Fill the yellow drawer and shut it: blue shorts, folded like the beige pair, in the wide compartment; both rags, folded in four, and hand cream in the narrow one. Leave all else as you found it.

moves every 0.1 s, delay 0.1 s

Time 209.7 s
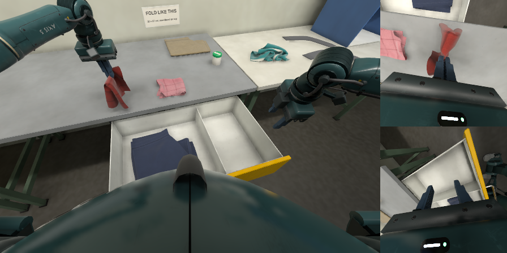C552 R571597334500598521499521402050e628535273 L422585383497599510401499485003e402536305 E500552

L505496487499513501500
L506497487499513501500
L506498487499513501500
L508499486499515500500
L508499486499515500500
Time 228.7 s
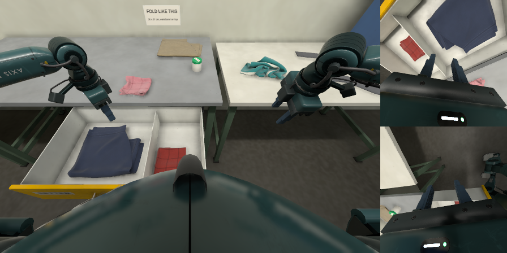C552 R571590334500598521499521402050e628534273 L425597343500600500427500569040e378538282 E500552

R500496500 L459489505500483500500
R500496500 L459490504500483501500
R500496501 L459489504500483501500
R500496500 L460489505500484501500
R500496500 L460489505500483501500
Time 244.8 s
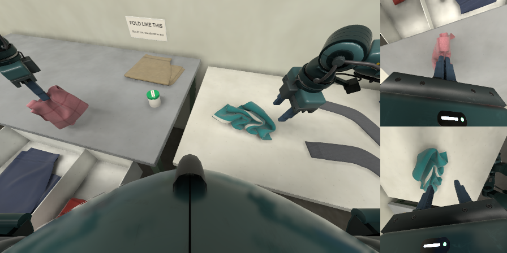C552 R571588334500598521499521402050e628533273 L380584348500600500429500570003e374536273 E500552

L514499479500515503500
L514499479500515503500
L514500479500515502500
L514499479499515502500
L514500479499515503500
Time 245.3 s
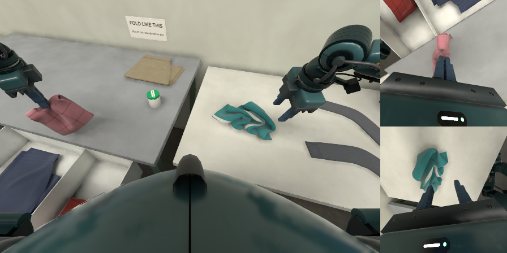C552 R571588334500598521499521402050e628533273 L387584338495600501449496586003e370536265 E500552

L514500480500515503500
L514500479500515502500
L514500479499515502500
L514505481499515503500
L513509484499515504500
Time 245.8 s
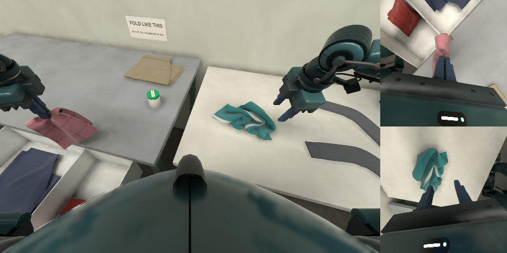C552 R571588334500598521499521402050e628533273 L394584327490599503476495597003e368537257 E500552

L513511484498515504500
L513511484498515504500
L513512484498515504500
L513512485499515504500
L513511485499515504500
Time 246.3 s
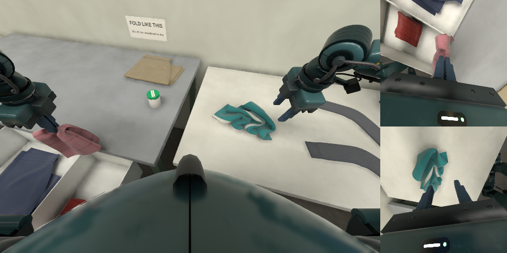C552 R571588334500598521499521402050e628533273 L401590319483599504503497600002e367538254 E500552

L513513485499514504500
L508520490499509503500
L503528496500503501500
L500532500501501499500
L500533500502500499500
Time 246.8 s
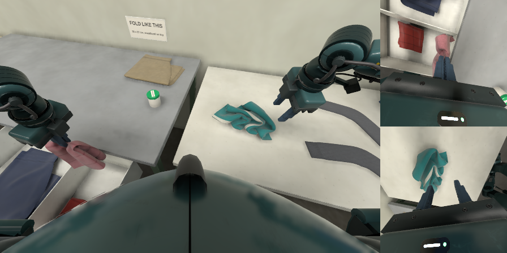C552 R571588334500598521499521402050e628533273 L406599313478597506522499597002e367540253 E500552

L500533500502500499500
L501532500502500499500
L501530502503500499500
L502527504504500499500
L502527505505500498500e501502506
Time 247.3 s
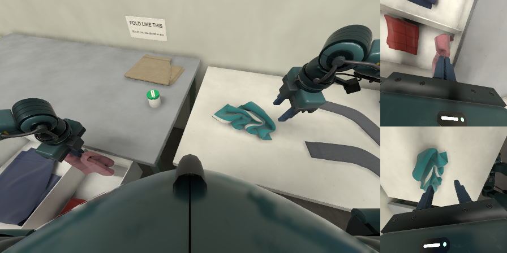C552 R571588334500598521499521402050e628533273 L406618314480597510522494597002e368543255 E500552

L502525505505500498500
L501515504
hold
L500500500
hold
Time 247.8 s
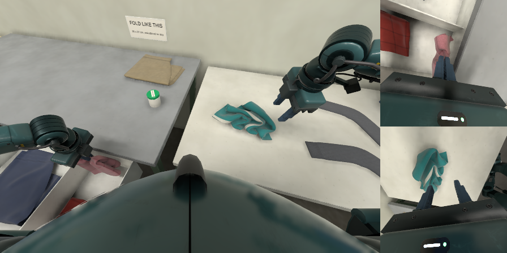C552 R571588334500598521499521402050e628533273 L406627316481597515522489597002e368544257 E500552

hold
hold
hold
hold
hold
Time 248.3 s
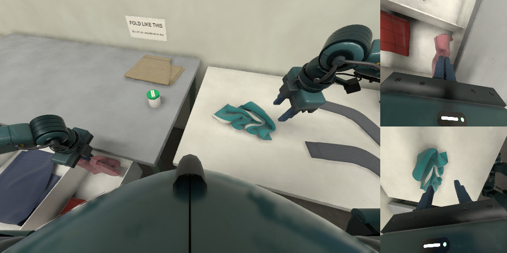C552 R571588334500598521499521402050e628533273 L406627316481597515522489597002e368544257 E500552

hold
Le500504497
L499500500e500508495
L499500500500500501500e500509496
Le500509496
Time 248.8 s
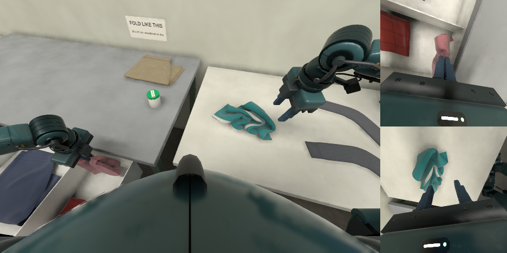C552 R571588334500598521499521402050e628533273 L406627316481597515522489597002e368546256 E500552

hold
L500500500e500505497
L499499501e500508495
Le501509496
Le500508495
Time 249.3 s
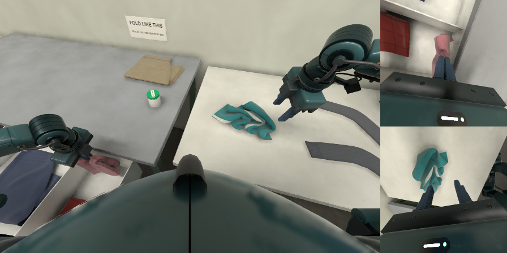C552 R571587334500598521499521402050e628533273 L406626316481597515522489597002e368549254 E500552

L500500501501501501500
L500500500e501510495
Le501511494
Le502513494
L500499502e502512495
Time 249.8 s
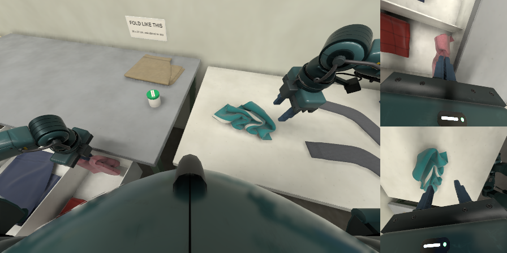C552 R571587334500598521499521402050e628533273 L406627315481597516522489597002e368554252 E500552

Le502512495
Le503515494
Le504518492
L500499500e505520491
Le507522491
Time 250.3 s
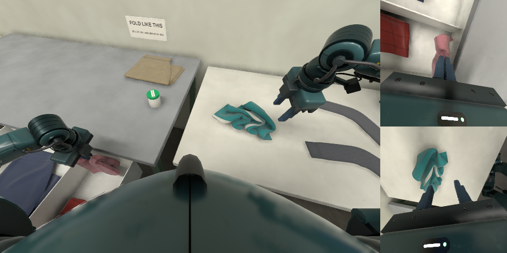C552 R571587334500598521499521402050e628533273 L406627316481597516522489597002e370564248 E500552

L499500501e509526491
L499500501501500501500e512529490
Le515532490
L499499500e518533490
Le521534491
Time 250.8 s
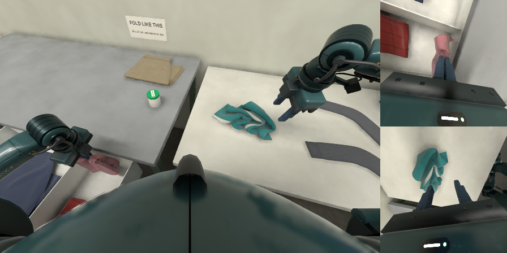C552 R571587334500598521499521402050e628533273 L406626316481597516522488597002e375575243 E500552

L499500500500500501500e524534492
L499500500e526533494
L499502499501500500500e522526492
L499507497506500499500e508508482
L500512494510500498500e495491471
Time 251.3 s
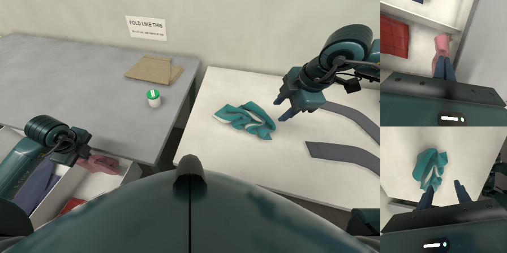C552 R571587334500598521499521402050e628533273 L406627315482597517522487597002e387592239 E500552

L500514493511500497500e491484468
L501514493511501497500e496488467
L499514491510501497500
L498515488508500498500
L497515487507500498500
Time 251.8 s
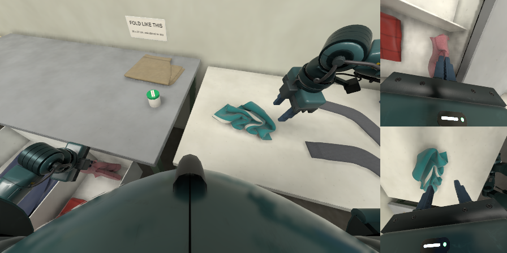C552 R571588334500598521499521402050e628533273 L405635311486593535521468592002e386588222 E500552

L497516487506500498500
L496518486504500499500
L495521485503500499500e511498476
L495523484502501498500e515501477
L496523484502501498500
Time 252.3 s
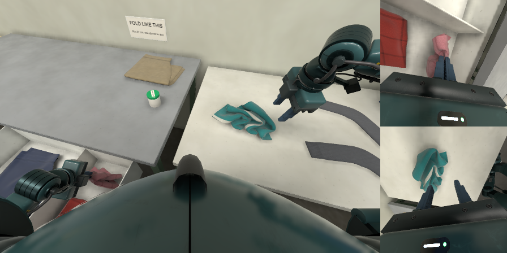C552 R571588334500598521499521402050e628533273 L403645303489590543520460589002e390586208 E500552

L496520486501501498500
L497518487500501498500
L497517488499501498500
L497516489
L498509494500500499500
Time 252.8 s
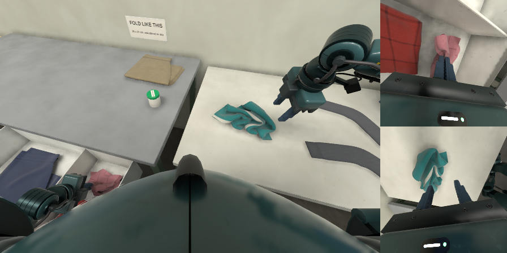C552 R571587334500598521499521402050e628533273 L401656296493590543520459589002e394584201 E500552

hold
hold
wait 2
L502489506499500501500
L503479512499500502500
L503474515499499503500
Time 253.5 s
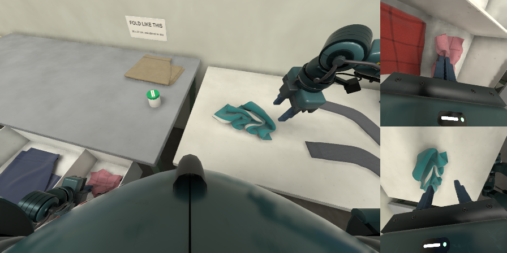C552 R571587334500598521499521402050e628533273 L402654297492590543520460589002e393584202 E500552

L503475515498499503500
L504475517498499502500
L505474519498500501500
L505474520498500501500e492507526
L505476521498499502500
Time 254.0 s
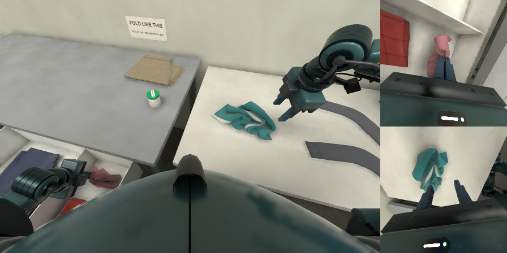C552 R571587334500598521499521402050e628533273 L403642305489591540521463591002e389586210 E500552

L506484521
L506492522500500501500
L505497521501500501500
L504497520
L503498513
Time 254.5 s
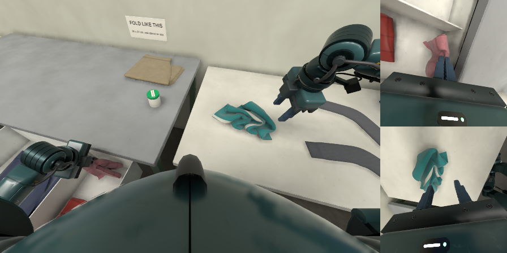C552 R571587334500598521499521402050e628533273 L406634316486591538521465591002e387590224 E500552

hold
hold
hold
hold
hold
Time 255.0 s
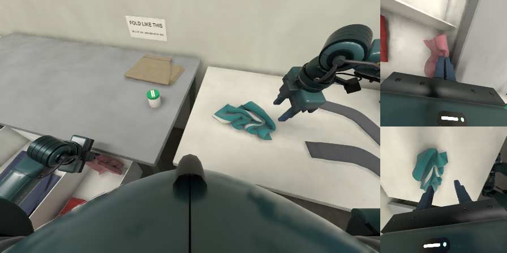C552 R571587334500598521499521402050e628533273 L407633319486591538521465591002e387591228 E500552

hold
hold
hold
hold
hold
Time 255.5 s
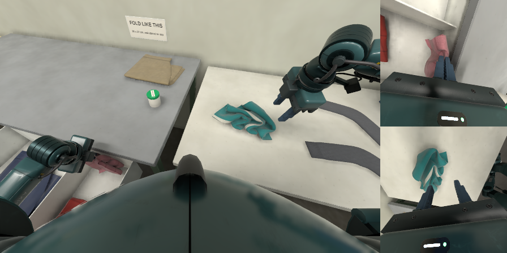C552 R571587334500598521499521402050e628533273 L407633319486591538521465591002e387591228 E500552

hold
hold
hold
hold
hold
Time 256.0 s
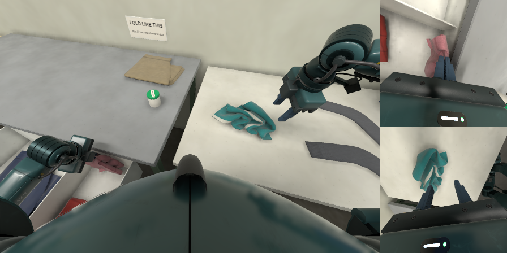C552 R571587334500598521499521402050e628533273 L407633319486591538521465591002e387591228 E500552

L499507495501500500500
L498514491502500500500
L497516488
L497514488502500500500e506500481
L497513488
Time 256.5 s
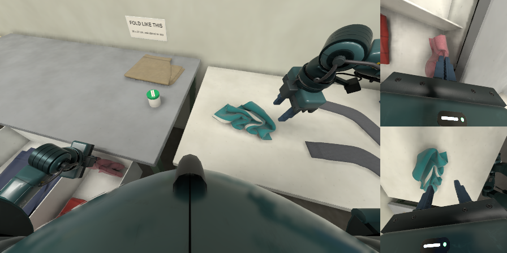C552 R571587334500598521499521402050e628533273 L406638316486591540521463591002e388590223 E500552

L497513487501500500500
L496516485500500499500
L495520483
L495521482500500499500
L495520482500501499500
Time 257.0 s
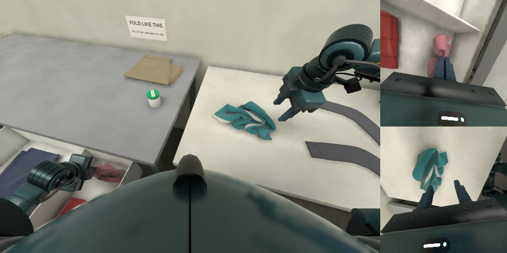C552 R571587334500598521499521402050e628533273 L404646308487590541520462590002e390589213 E500552

L495520483500501498500
L495520483499501497500
L495520483499501497500
L495519483499502497500
L495520482499502495500
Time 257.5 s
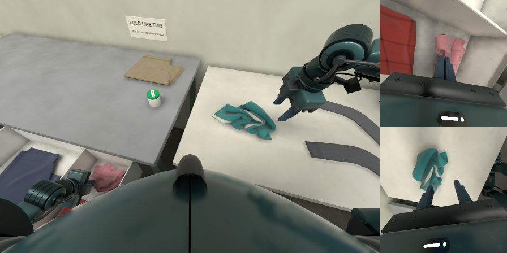C552 R571587334500598521499521402050e628533273 L402657299491591540520462590002e391585206 E500552

L495518483499502494500
L496512488
hold
hold
hold
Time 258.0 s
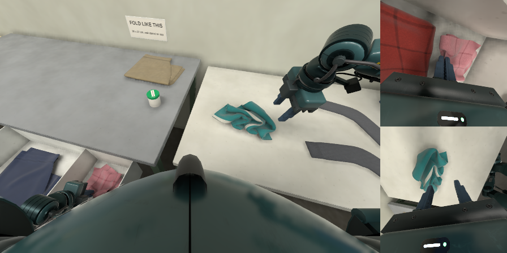C552 R571587334500598521499521402050e628533273 L399664292498592539520462590002e390581203 E500552

hold
L500500499500500500523
L500501499
L499501498
L499500498500500500517
L500495497
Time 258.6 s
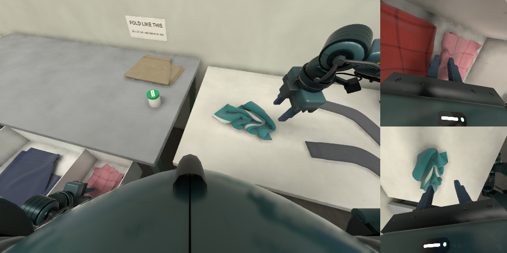C552 R571587334500598521499521402050e628533273 L399665292498592539520462590025e390581203 E500552

L501488496499501500506
L501482496498501499500
L501479498496501499500e492488501
L501479499495501499500
L501478500494501499515
